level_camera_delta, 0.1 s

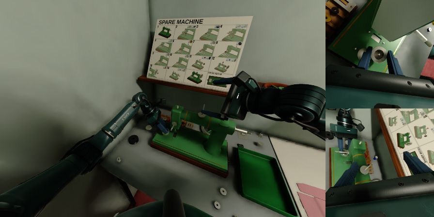R 180 206 351, -45 40 80, 39 -72 58, 110. L 15 435 409, 60 78 -17, -5 -18 -98, 37. Base. Head 4 36. Camera 1345, 0 59 81, 100 0 0

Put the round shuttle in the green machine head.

R500500500 L495503519513510501492
